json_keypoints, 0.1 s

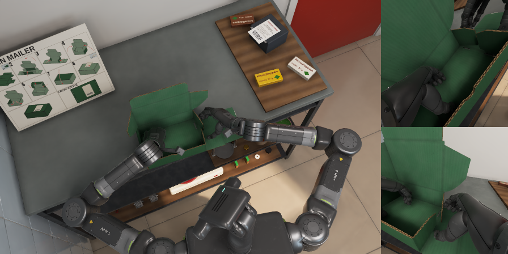R 520 8 908, 2 59 -80, 96 21 18, 67, tips 15 6 124, 21 90 125, 4 87 125, -12 88 122, -27 89 109. L 485 187 878, -2 1 -100, -98 20 2, 61, tips 15 -9 125, 21 -87 125, 4 -83 125, -12 -85 122, -27 -87 110. Base. Camera -51 112 2191, 41 -3 -91, -17 -98 -4
{"right": {"points": [517.4, -63.7, 1004.6, 477.7, -1.6, 900.2, 561.8, 16.7, 915.8], "thumb": [15.4, 6.5, 124.4], "index": [20.5, 90.4, 125.2], "middle": [4.1, 87.5, 125.2], "ring": [-12.3, 87.6, 121.9], "little": [-26.9, 88.6, 109.4]}, "left": {"points": [487.8, 185.8, 998.1, 445.8, 194.8, 879.0, 524.8, 178.3, 877.2], "thumb": [15.0, -9.4, 124.6], "index": [20.9, -87.0, 125.4], "middle": [3.8, -83.3, 125.2], "ring": [-12.2, -85.0, 121.8], "little": [-27.1, -86.9, 109.6]}, "base": [0.0, 0.0, 0.000]}

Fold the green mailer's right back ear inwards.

{"right": {"points": [503.9, -31.2, 997.0, 475.1, 32.8, 890.7, 552.9, 56.2, 918.3], "thumb": [15.8, 6.5, 124.4], "index": [20.9, 86.4, 125.3], "middle": [4.1, 87.2, 125.2], "ring": [-12.4, 87.8, 121.9], "little": [-27.3, 90.2, 109.3]}, "left": {"points": [489.6, 185.6, 989.8, 443.0, 195.6, 872.1, 524.0, 178.5, 867.8], "thumb": [14.9, -9.3, 124.5], "index": [20.9, -83.9, 125.0], "middle": [4.0, -89.2, 127.2], "ring": [-12.2, -84.8, 121.7], "little": [-27.1, -86.8, 109.6]}}
